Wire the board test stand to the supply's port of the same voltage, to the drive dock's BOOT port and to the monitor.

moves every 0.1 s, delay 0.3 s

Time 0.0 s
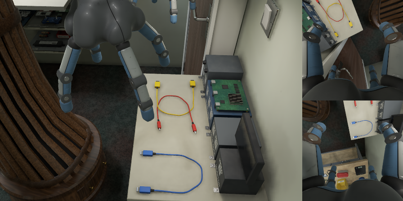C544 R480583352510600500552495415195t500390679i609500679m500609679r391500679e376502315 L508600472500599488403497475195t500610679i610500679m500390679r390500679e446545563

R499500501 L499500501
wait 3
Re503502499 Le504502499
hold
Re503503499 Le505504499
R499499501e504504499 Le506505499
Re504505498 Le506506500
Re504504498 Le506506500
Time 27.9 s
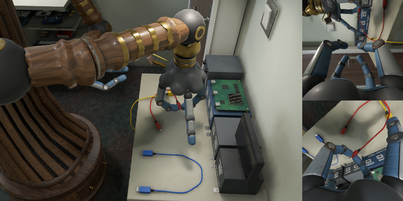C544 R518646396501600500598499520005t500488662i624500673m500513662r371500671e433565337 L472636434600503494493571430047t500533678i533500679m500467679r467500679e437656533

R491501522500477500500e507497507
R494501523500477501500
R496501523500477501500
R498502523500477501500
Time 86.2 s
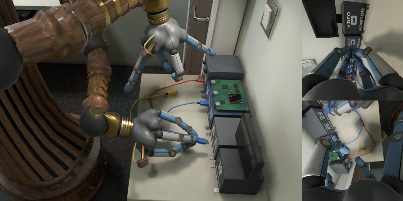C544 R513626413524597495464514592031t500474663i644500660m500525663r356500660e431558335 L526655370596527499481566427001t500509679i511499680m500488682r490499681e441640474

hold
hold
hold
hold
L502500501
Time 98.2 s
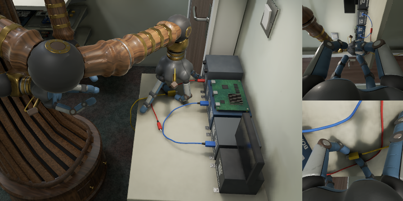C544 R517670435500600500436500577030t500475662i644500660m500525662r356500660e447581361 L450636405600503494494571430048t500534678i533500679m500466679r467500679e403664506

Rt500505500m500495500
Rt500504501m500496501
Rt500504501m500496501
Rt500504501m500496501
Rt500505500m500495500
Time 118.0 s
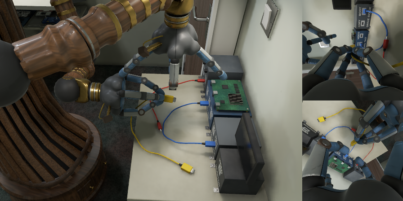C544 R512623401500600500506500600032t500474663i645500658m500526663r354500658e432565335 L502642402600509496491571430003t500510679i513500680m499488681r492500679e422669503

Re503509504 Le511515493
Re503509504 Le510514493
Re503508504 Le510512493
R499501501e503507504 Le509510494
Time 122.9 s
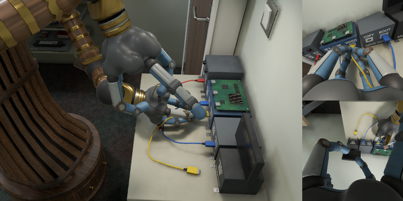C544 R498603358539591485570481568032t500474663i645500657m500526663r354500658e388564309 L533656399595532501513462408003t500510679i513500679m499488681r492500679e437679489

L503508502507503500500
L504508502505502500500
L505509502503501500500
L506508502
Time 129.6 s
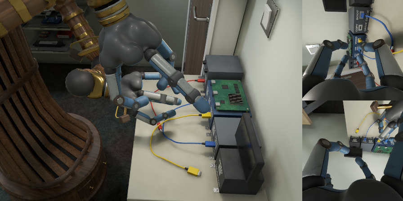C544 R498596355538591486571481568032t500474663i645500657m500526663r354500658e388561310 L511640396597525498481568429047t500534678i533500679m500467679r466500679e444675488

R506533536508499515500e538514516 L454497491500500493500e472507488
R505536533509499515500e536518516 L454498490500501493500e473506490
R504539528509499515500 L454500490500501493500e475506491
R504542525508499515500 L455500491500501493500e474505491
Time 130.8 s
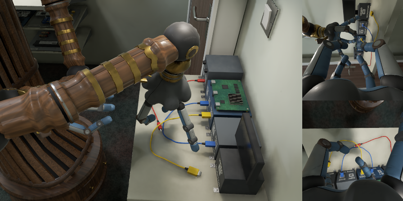C544 R502646385486598516574500567032t500474663i646500657m500526663r354500658e420587325 L464636385600504495493571430048t500534678i533500679m500466679r466500679e418681479

hold
hold
R501505501
R502512501
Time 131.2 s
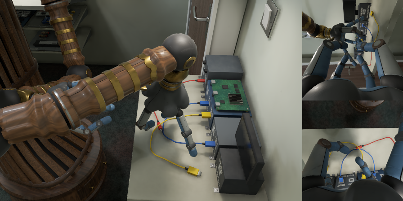C544 R502651386486598515575500567032t500474663i646500657m500526663r354500658e420590325 L464636385600504495494571430048t500534678i533500679m500466679r466500679e418681479

R503517501
R503518501
R501516502
R500513501e501504501
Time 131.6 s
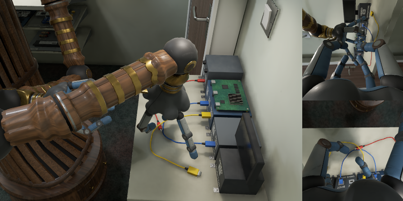C544 R502654386486598515575500567032t500474663i646500657m500526663r354500658e421591325 L464636385600504495494571430048t500534678i533500679m500466679r466500679e418681479

R500511501e501503501
R500509501e499504500
R498506498
R497503494
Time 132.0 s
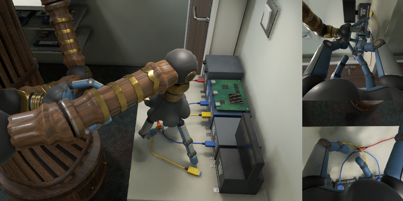C544 R503661386486598515575500567032t500474663i646500657m500526663r354500658e421595326 L464636385600504495494571430048t500534678i533500679m500466679r466500679e418681479

R494501488
R492500483
R492500485
R494499490
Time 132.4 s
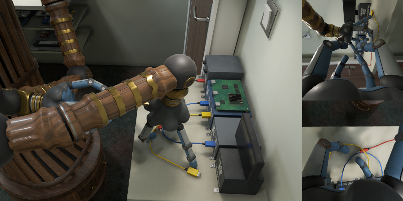C544 R503663383486598515574500567032t500474663i646500657m500526663r354500658e420596325 L464636385600504495494571430048t500534678i533500679m500466679r466500679e418681478

R497493496e497493497
R501485499
R509478491499499499500
R517475480498498498500
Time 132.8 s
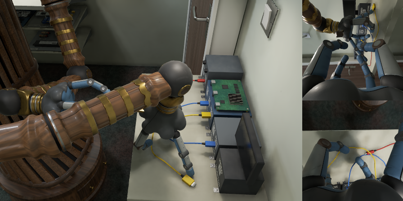C544 R500663377486598516575500567032t500474663i646500657m500526663r354500658e415597322 L464636385600504495494571430048t500534678i533500679m500466679r466500679e418681478

R522483470496498497500
R526493465494497495500e508486505
R527498463494496494500e508489505
R526498463494496494500e508490505
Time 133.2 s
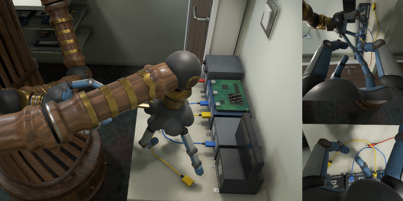C544 R505653371488598513573500568032t500474663i646500657m500526663r354500658e417591322 L464636385600504495494571430048t500534678i533500679m500466679r466500679e418681478

R525501463494496494500
R524502465494496494500
R516505477496498495500
R506507491497499497500
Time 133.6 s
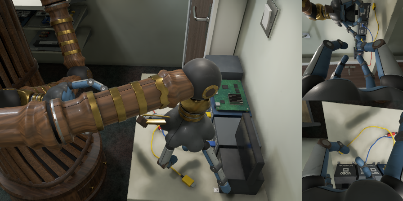C544 R517652353495600505569500572032t500474663i646500657m500526663r354500658e419586324 L464636385600504495494571430048t500534678i533500679m500466679r466500679e418682478

R501505499
hold
hold
hold
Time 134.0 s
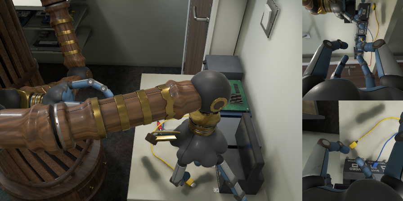C544 R523654344500600500567500575032t500474663i646500657m500526663r354500658e421586325 L464636385600504495494571430048t500534678i533500679m500466679r466500679e418682478

R499508501500501500500
R499517501500502500500
R500523500500503500500
R500524500500503500500
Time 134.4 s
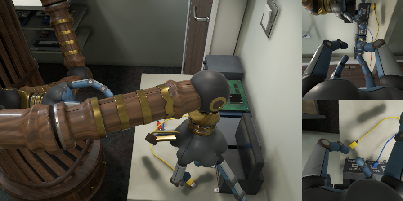C544 R523655344500600500567500575032t500474663i646500657m500526663r354500658e421587325 L464636385600504495494571430048t500534678i533500679m500466679r466500679e418682478

R499521501
R499517502e502506502
R499513501
R499509501
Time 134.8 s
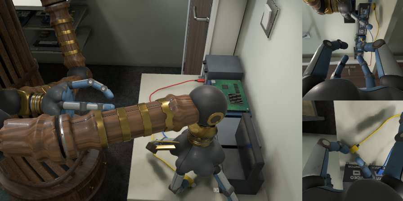C544 R523664344500600500570500572032t500474663i646500657m500526663r354500658e421592325 L464636385600504495493571430048t500534678i533500679m500466679r466500679e418682478

R499507501
R500505501t500503500m500497500
Rt500505500m500495500
R499502501
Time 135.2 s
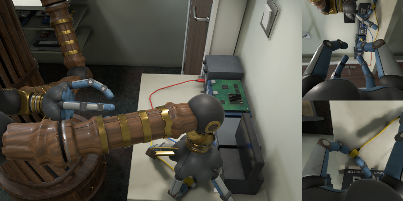C544 R523670344500600500570500572032t500474663i646500657m500526663r354500658e421595325 L464636385600504495494571430048t500534678i533500679m500466679r466500679e418682478

Rt500504500m500496500
Rt500504501m500496501
Rt500504501m500496501
Rt500499500m499500500
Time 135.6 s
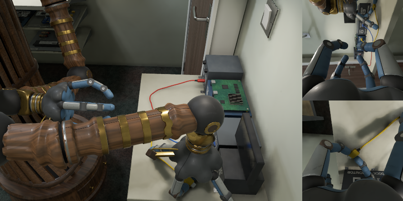C544 R523670344500600500570500572022t500479662i646500657m500521662r354500658e421595326 L464636385600504495494571430048t500534678i533500679m500466679r466500679e418682478

Rt500503497i497500503m500493495r503500503
Rt500508493i495500505m500487489r508500506
Rt500512492i492500506m500482487
Ri492500506r508500506
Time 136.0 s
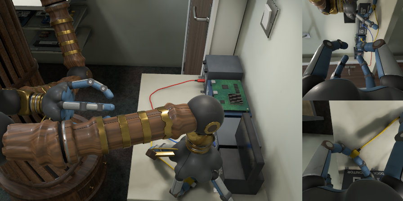C544 R523670344500600500570500572018t500481662i645500658m500519662r354500658e421595325 L464636385600504495494571430048t500534678i533500679m500466679r466500679e418682478

Ri492500506r508500506
Ri492500506r508500505
Rr508500505
Rr508500505
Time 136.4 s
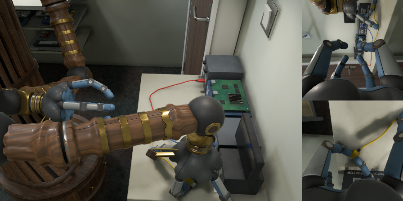C544 R523671344499600501570500572015t500483661i643500660m500517661r364500665e421595326 L464636385600504495494571430048t500534678i533500679m500466679r466500679e418682478

Ri492500506r508500505
Rr509500505
R500498501r508500504
R499493501
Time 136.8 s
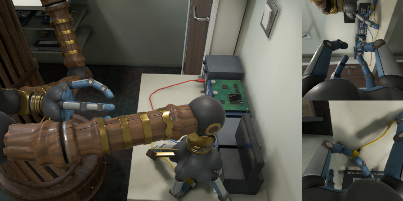C544 R523670344499600501570500572015t500483661i642500661m500517661r374500672e421595326 L464636385600504495494571430048t500534678i533500679m500466679r466500679e418682478

R496487502i492500506r504500502
R491481503i492500505
R485472506i492500505e490483491
R481464510500497500500i492500505
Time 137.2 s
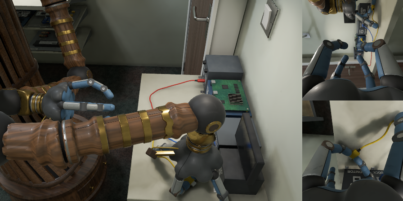C544 R523668344499600500570500572015t500483661i636500665m500517661r383500676e421595326 L464636385600504495494571430048t500534678i533500679m500466679r466500679e418682478

R480463517500489500500i492500505
R481467523500481500500i492500504
R485475532500477501500i492500504
R488483539500476501500i493500504e507489505 L501501501
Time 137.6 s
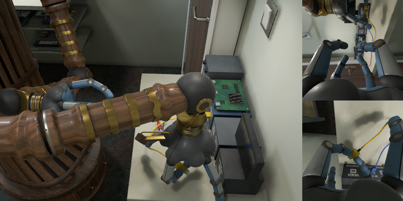C544 R517655347501600500567500575015t500483661i626500671m500517661r385500677e416588321 L464636385600504495494571430048t500534678i533500679m500466679r466500679e419682478

R493490544500477501500e512493508 L507501501e502498502
R497495545501478501500e516498512 L512500501e503497504
R502500546501478501500e520500515 L511500501e504498503
R504503542500480501500e521502517 L507501501e504500501
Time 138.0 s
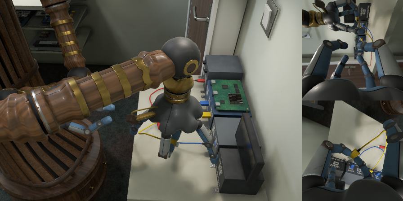C544 R511645362501600499537501593015t500483661i617500676m500517661r385500677e414583320 L465636385600504495494571430048t500534678i533500679m500466679r466500679e419683478

R504502530500488500500e516503513 L503500501
R501501516e507502506
R499500506
hold
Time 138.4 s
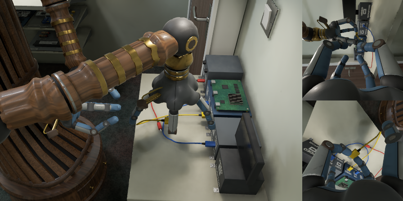C544 R512645380500600499507501600015t500483661i616501677m500517661r385500677e422582326 L469636385600504495494571430048t500534678i533500679m500466679r466500679e420682479

hold
hold
L510500501499501500500
L521499501498501501500
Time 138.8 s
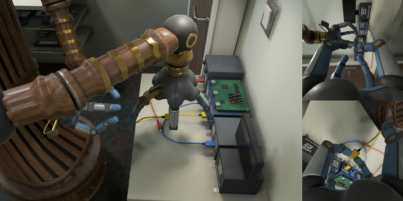C544 R512645382500600500506500600015t500483661i616500677m500517661r385500677e424582328 L469636385600504495494571430048t500534678i533500679m500466679r466500679e420682479

L528499501
L531499500498501501500
L533499500
L533500500499501501500t500498500i498500500m500502500r503500500
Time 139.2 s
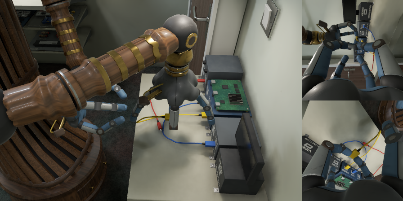C544 R512645383500600500506500600015t500483661i616500677m500517661r385500677e424582328 L475636385600505494492570429048t500534678i533500679m500466679r466500679e421682480

L532501500t500492500i492500500m500508500r509500500
L531503500t500491500r508500500
L526511499t500497499i495500498m500505498r506500498
L520518500500500500500t500499500i498500500m500501500r502500499
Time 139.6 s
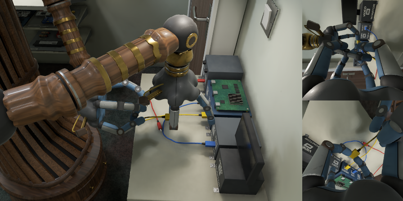C544 R512645382500600500506500600015t500483661i616500677m500517661r385500677e424583328 L490635384600506493491568428045t500533678i532500679m500467679r468500679e425681481

L511518501t500496501i496500501m500504501r503500501
L503513501t500497501i497500501m500502501r503500501
L500508501t500495500i495500500m500505500r505500500
L501502501t500495500i494500500m500506500r506500500
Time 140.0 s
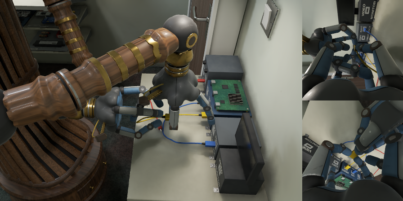C544 R512645382500600500506500600015t500483661i616500677m500517661r385500677e424582328 L501641383600506494491568428033t500526678i526500678m500473678r475500678e428680482

L501500501t500495500r506500500
Lt500495500i494500500m500506500r506500500
Lt500495500i494500500m500506500r506500500
Lt500495500i494500500m500506500r506500500
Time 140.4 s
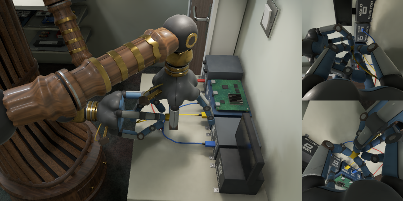C544 R512645382500600500506500600015t500483661i616500677m500517661r385500677e424582328 L502644383600506493491568428021t500520679i520500679m500479679r480500679e427681483

Lt500495499i494500499m500506499r506500499
Lt500494500i493500499m500507499r507500499
L500500502t500495500i498500499m500506499r507500499
Lt500494500m500501499r502500499
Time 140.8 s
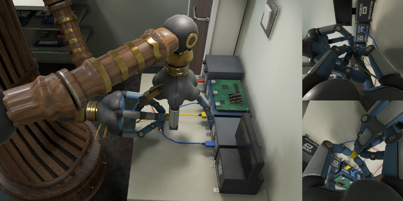C544 R512645382500600500506500600015t500483661i616500677m500517661r385500677e424582328 L502644383600506493491568428008t500514679i514500680m500486680r487500680e427681483

Lt500495497i490500495m500509495r509500495
Lt500491494i484500492m499515492r515500492
Lt500489493i481501490m499519490r518500490
hold
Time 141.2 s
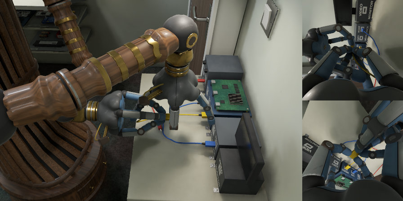C544 R512645383500600500506500600015t500483661i616501677m500517661r385500677e424582328 L502644383600506493491568428004t500510681i513499680m500486680r489500680e427681484

Li480500489m500519489r519500489
Lt500488493i479500488m500520488r520500488
Rt500508494m501487491
Rt500503498m500495497
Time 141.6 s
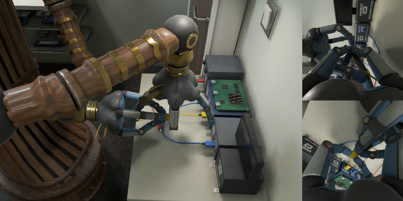C544 R512645382500600500506500600015t500482662i616500677m499517661r385500677e424583328 L502643383600506493491568428002t500510679i512500681m500488681r489500681e427681483

R500500501t500499500m500501500
Rt500499500
Rt500498499m500502499
Rt500498499m500502500
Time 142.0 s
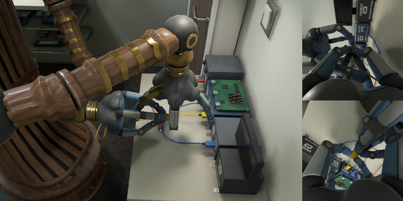C544 R512645382500600500506500600016t500482662i616500677m499518662r385500677e424583328 L502643383600506493491568428002t500510679i512501681m501488681r489500681e427681483

Rt500495500i506500497m500506500r494500497
Rt500495501i517500491m500506501r483500491
Ri522500486m501505501r477500486
Ri519500487
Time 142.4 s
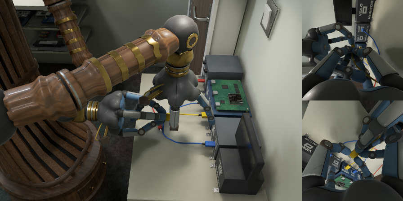C544 R512645382500600500506500600021t500479662i616501677m499520661r384500677e424583328 L502644383600506493491568428003t500510679i511501680m501487681r490499680e427681484

Ri513500490r487500490
Rt500499500i508500493r491500493
R500500502 L500500501
R503499501i506499495
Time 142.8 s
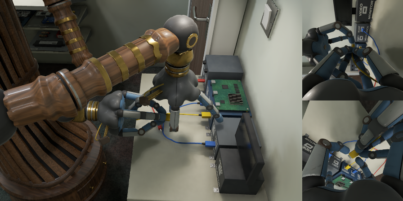C544 R512645382500600500506500600031t500475663i639500664m500526662r362500664e424583328 L502644383600506493491568428003t500510679i511501680m501487681r490499680e427681483

R507496501i505499496r499500499
R508488501
R506480501i504500497
R501471501i502500499e503484504
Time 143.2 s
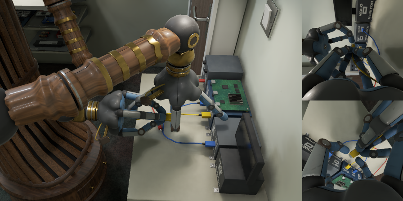C544 R514645382500600500506500600032t500474663i643500660m500526662r354500658e424583328 L502643383600506493491568428003t500510679i511501680m501487681r490499680e427681483

R496465502e501478503
R492465502
R490471502
R494482501
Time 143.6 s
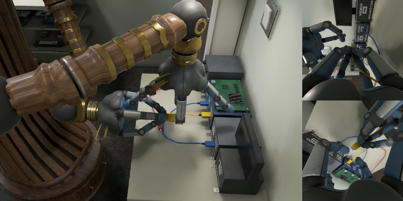C544 R516635382500600500506500600032t500474663i647500656m500526662r356500659e426578330 L503644383600506493491568428003t500510679i511501680m501487681r490499680e427681483

R497492501
hold
hold
hold
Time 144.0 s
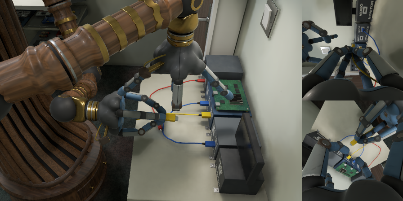C544 R513624382500600500506500600032t500474663i646500657m500526662r356500659e425571329 L502643383600506493491568428003t500510679i511501680m501487681r490499680e428682483

R499500501
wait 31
R498501503501503499500t500502500m500498500 L501501493499499502500
R496502505502507497500t500501500i499500500m500499500 L504501483497499503500e512485482
R493503506504512494500t500505497i497500502m500493496r501500500 L506501473495498505500e515478472
